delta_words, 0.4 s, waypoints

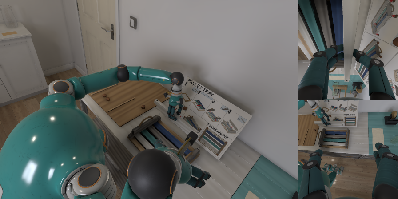R 127 425 252, 41 73 54, 76 6 -65, 126, tips 0 -75 146, 12 74 147, -12 74 147. L 224 724 700, 15 97 -19, 74 2 67, 14, tips 0 16 145, 12 -15 147, -12 -15 147. Base. Camera 1683, 7 66 75, 99 -10 0

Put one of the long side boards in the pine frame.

R right 0 tipaway 0 L right 22 down 33 near 33 tipaway 0 close 14t500478489i500518493m500519492 B500500500
